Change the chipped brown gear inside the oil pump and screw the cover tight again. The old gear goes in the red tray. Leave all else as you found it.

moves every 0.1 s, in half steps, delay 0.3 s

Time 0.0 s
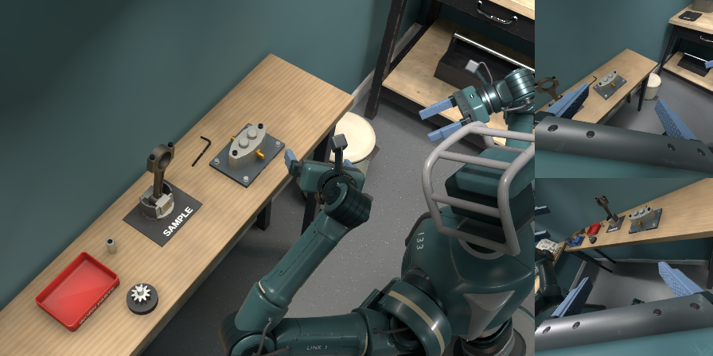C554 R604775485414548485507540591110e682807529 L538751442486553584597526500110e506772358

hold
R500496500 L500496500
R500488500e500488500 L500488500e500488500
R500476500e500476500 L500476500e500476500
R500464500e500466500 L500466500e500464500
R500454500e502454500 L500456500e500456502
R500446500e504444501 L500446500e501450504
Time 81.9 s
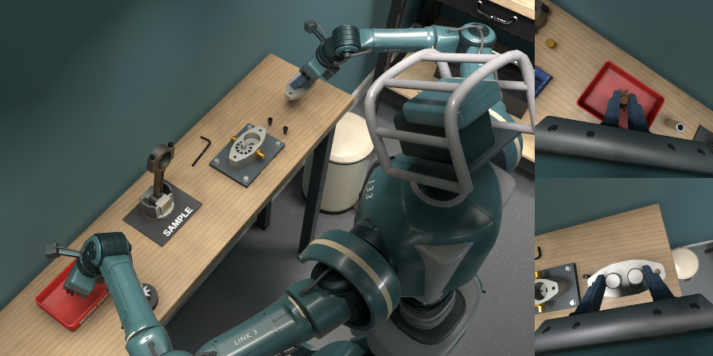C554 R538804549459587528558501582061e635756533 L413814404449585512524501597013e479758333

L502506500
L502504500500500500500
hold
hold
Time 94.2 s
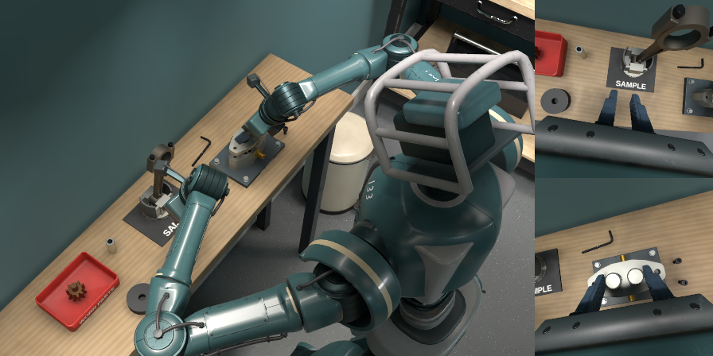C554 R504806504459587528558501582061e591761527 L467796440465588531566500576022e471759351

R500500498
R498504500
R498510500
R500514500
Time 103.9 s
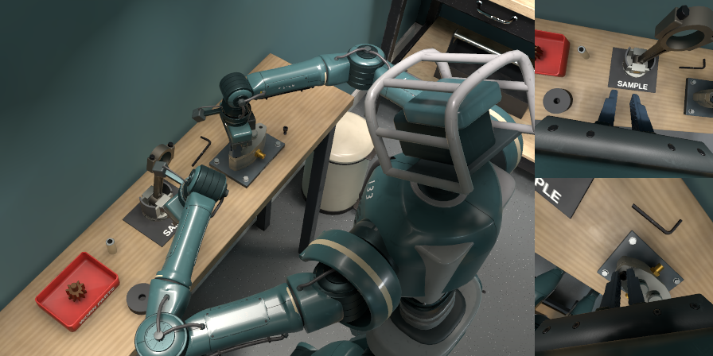C554 R497812493499600499478500598012e569757514 L466796440465588531566500576022e471758350

R500502500500622500500
R500502502500620500500
R500502502500620500500
R500502502500620498500
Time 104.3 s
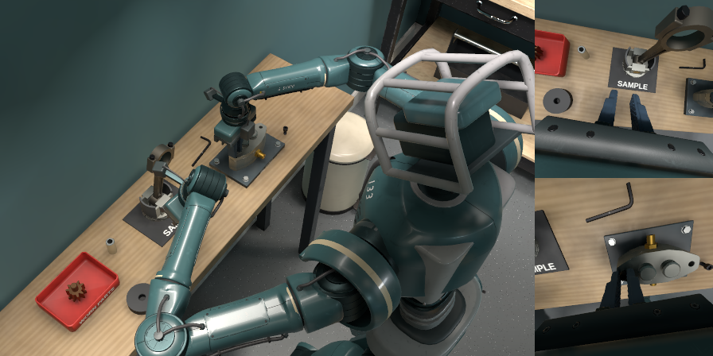C554 R497812493499600499562502579012e569759513 L466796440465588531566500576022e471758350

R500502502498620498500
R500502502500618500500
R500502502500620500500
R500502502500612500500
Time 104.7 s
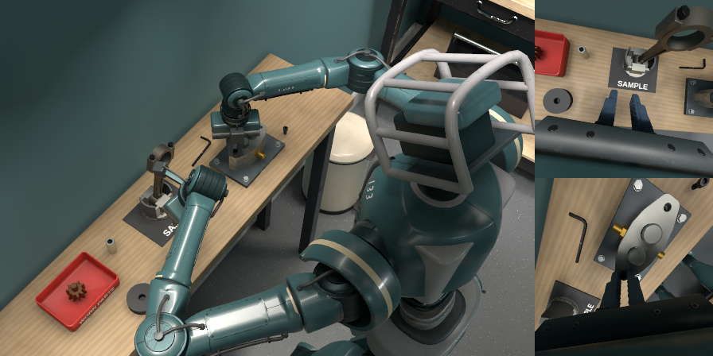C554 R497812493499600499600501503012e569760513 L466796440465588531566500576022e471758350

R500502502500572500500
hold
hold
hold
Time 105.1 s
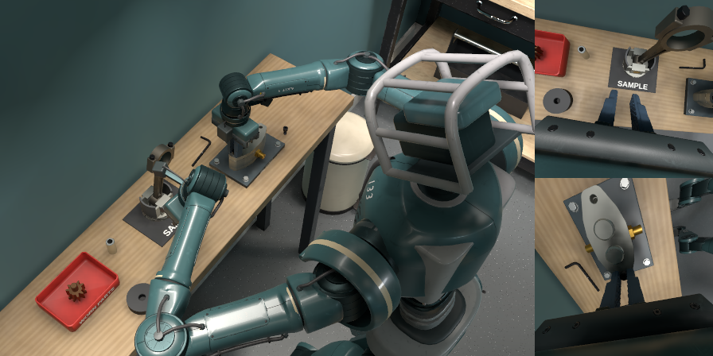C554 R496812493498600499568500426012e569762513 L466796440465588531566500576022e471758350

R500502502500452500510
R500502500500402500506
R500500500500380500500
R500498498502380500500
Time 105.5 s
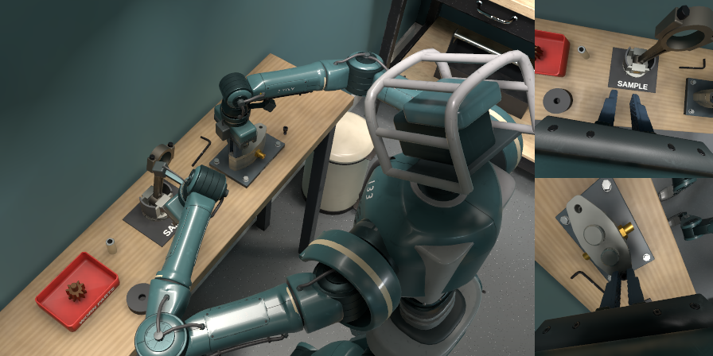C554 R496812493499600499559500419012e569762513 L466796440465588531566500576022e471758350

R500498500502380500500
R500500500500380500500
R500500500500380500500
R500500500500382502500
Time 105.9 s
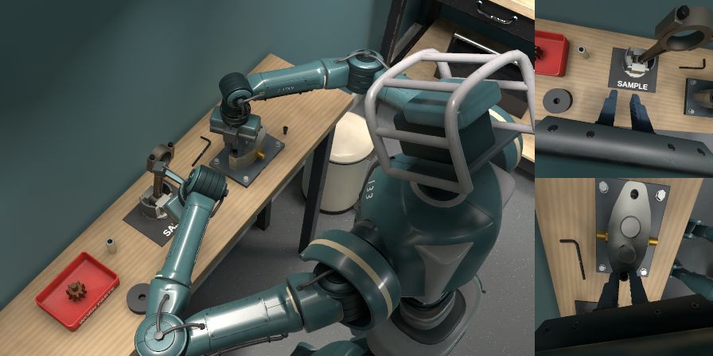C554 R497812493499600499599501484018e569760513 L466796440465588531566500576022e471758350

R500500500500380502500
R500500500500380500500
R498500500500380500500
R498500498500380500500
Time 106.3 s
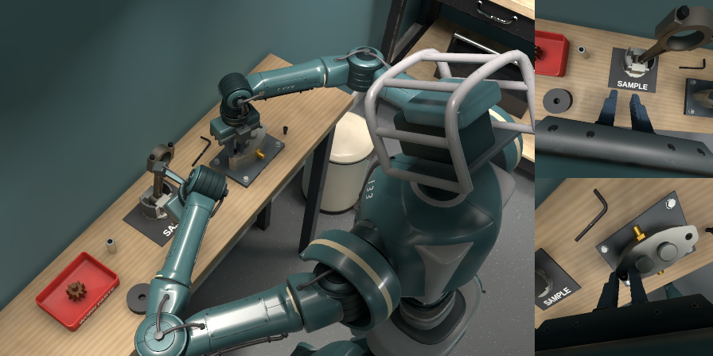C554 R497812493499600499576501565018e569759513 L466796440465588531566500576022e471758350

R500498500502380500500
R500498500502378502500
R500500500500380502500
R500500500500380500500
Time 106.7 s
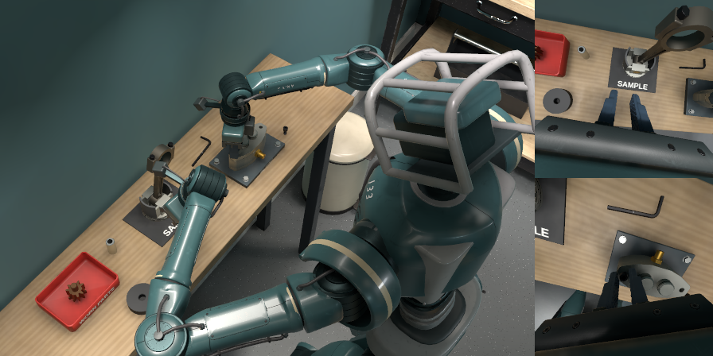C554 R496812493499600499499501600018e569757513 L466796440465588531566500576022e471758350

R500500500500380500500
R500500500500378500500
R500500500502380500500
R500500500502380500500
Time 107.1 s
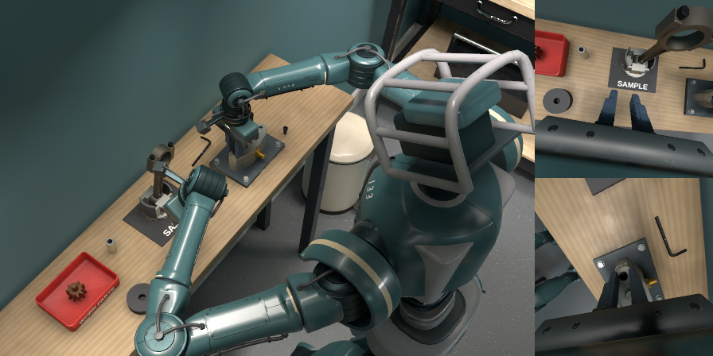C554 R496812493499600499422499563018e569756514 L466796440465588531566500576022e471758350

R500500500500380500500
R500500500500380500500
R500500502500380500500
R500498500500380500500
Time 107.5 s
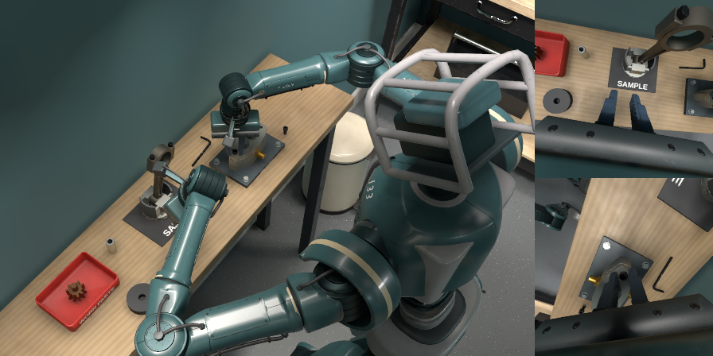C554 R496812493499600499402499480018e569755514 L466796440465588531566500576022e471758350

R500498500500380500500
R500500500502396500482
R500502500502476500500
R500500500500566500500
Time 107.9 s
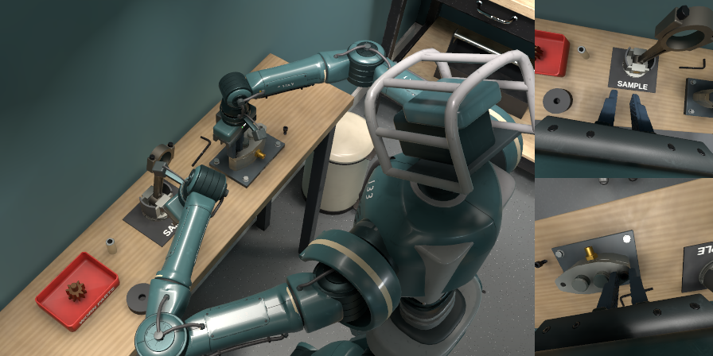C554 R496812493499600499453498412018e569755514 L466796440465588531566500576022e471758350

R500500500498612500500
R500500500500618500500
R500500500500620500500
R500500500498620500500
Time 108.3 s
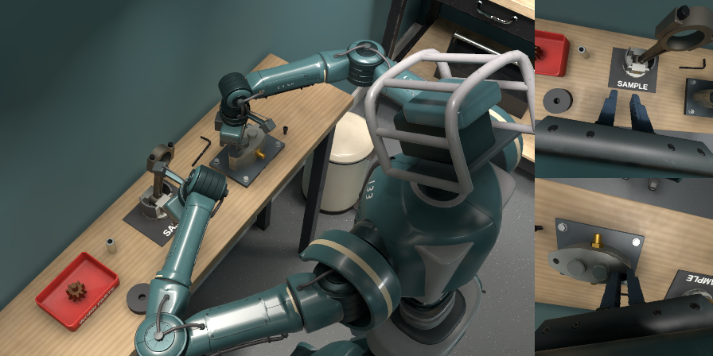C554 R496812493499600499471499404012e569754514 L466796440465588531566500576022e471758350

R500500500498620500500
R500500500500620500500
R500500500500620500500
R500500500500622500500
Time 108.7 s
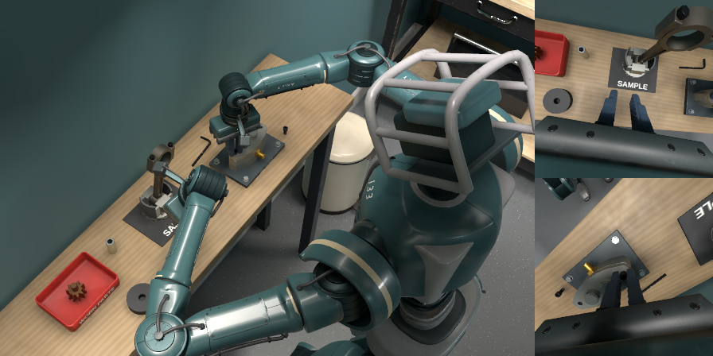C554 R496812493499600499408499461012e569755514 L466796440465588531566500576022e471758350

R500500500498622500500
R500500500498622500500
R500500500500620500500
R498502500500620500500
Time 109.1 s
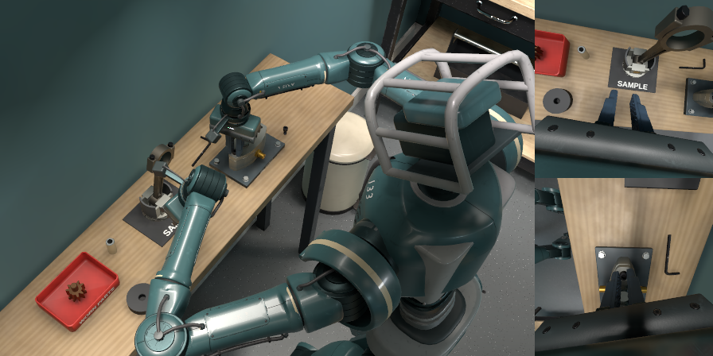C554 R497812493499600499411500546012e569756514 L466796440465588531566500576022e471758350

R498502500500620500500
R498502500500620500500
R498500500500620500500
R498500500500620500500
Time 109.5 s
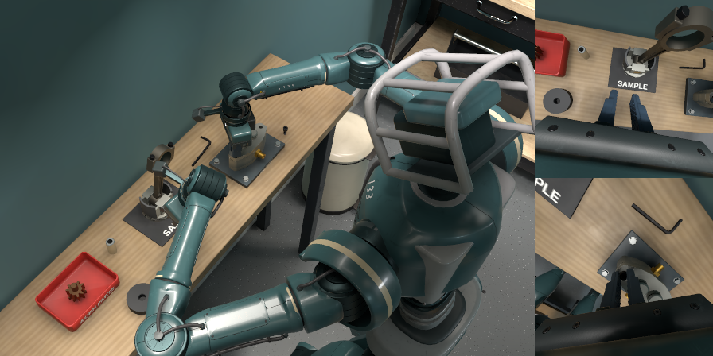C554 R497812493499600499479501598012e569756514 L466796440465588531566500576022e471758350

R498500500498620500500
R498500502498620500500
R498502502500620500500
R500502502500620500500
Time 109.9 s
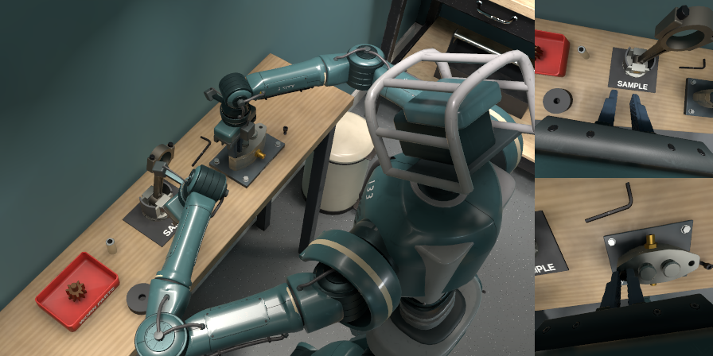C554 R497812493499600499562501579012e569757513 L466796440465588531566500576022e471758350

R500502502500620500500
R500502502500620500500
R500502502500622500500
R500502502500614498500
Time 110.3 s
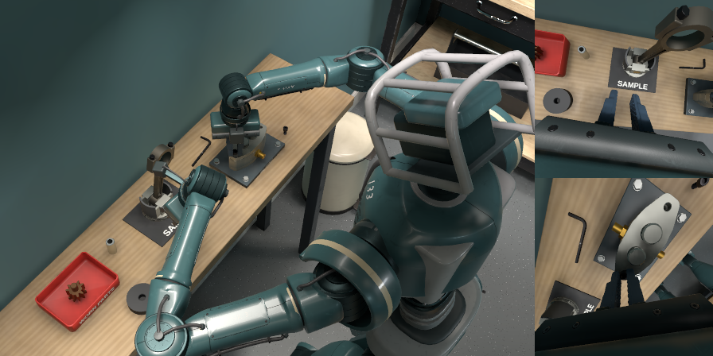C554 R497812493499600499600501502012e569759513 L466796440465588531566500576022e471758350

R500502502500574498500
hold
R500500500500504500500
hold
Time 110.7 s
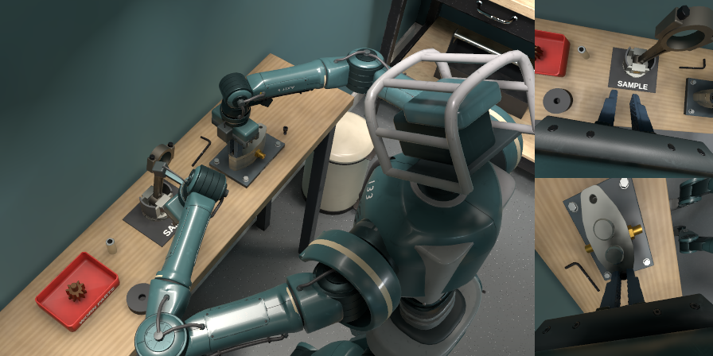C554 R496812493499600499567500426012e569760513 L466796440465588531566500576022e471758350

hold
R500500502500450500510
R500500502500402500506
R500500500500380500500
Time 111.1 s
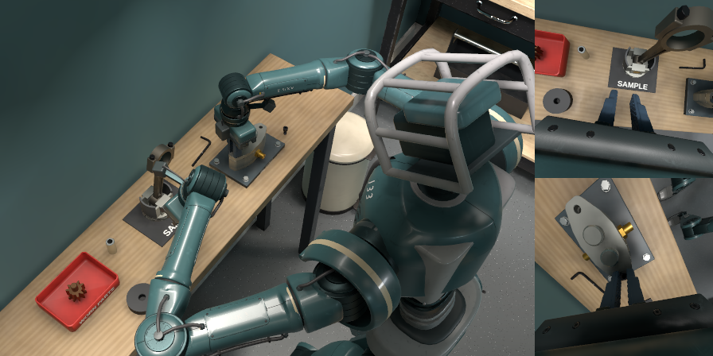C554 R496812493499600499557500418012e569760513 L466796440465588531566500576022e471758350

R500500498500380500500
R500500498500380502500
R500500500500380502500
R500500500500378500500
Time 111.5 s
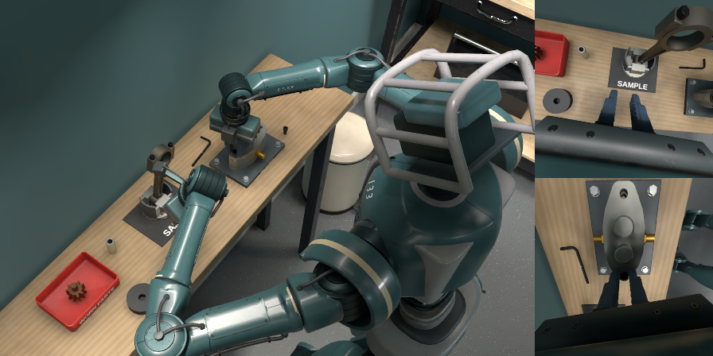C554 R496812493499600499596500472018e569759513 L466796440465588531566500576022e471758350

R500500500502378500500
R500500500502380502500
R500500500500380500500
R500500500500380500500
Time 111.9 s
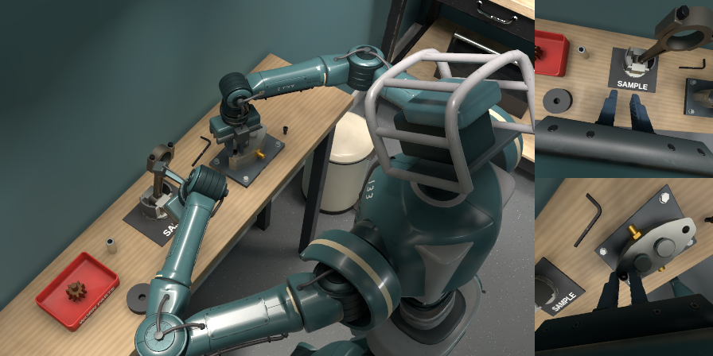C554 R496812493499600499583501556018e569758513 L466796440465588531566500576022e471758350

R500500500500380500500
R500500500500380500500
R500500500500380500500
R500500500500380502500
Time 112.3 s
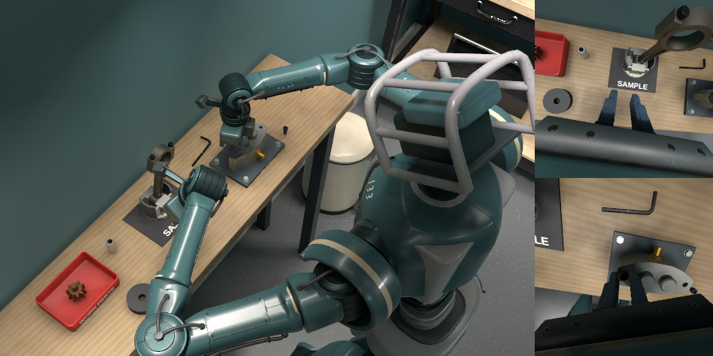C554 R496812493499600499509501600018e569757513 L466796440465588531566500576022e471758350

R500500500500380502500
R500500500502380500500
R500500500502380500500
R500500500500378500500
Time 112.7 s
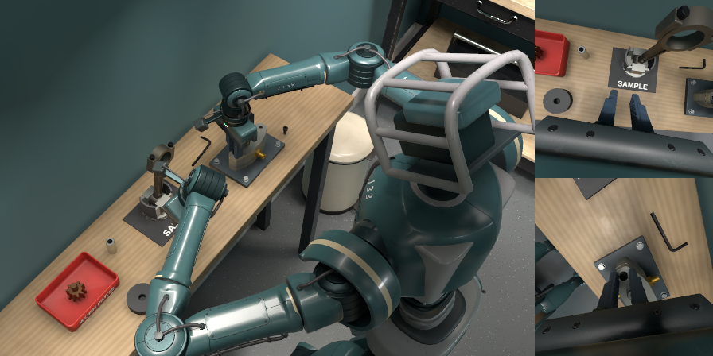C554 R496812493499600499429500571018e569756514 L466796440465588531566500576022e471758350

R500500500500378500500
R500498500500380500500
R500498500500380500500
R500500500500380500500
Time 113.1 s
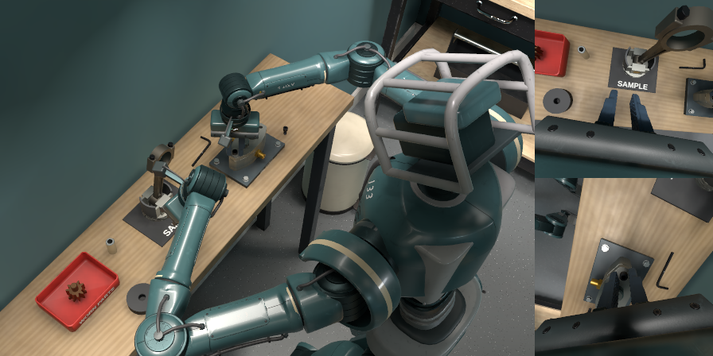C554 R497812493499600499400499490018e569755514 L466796440465588531566500576022e471758350

R500502500502380500500
R500500500502380502500
R500500500500396500482
R500500500500476500500
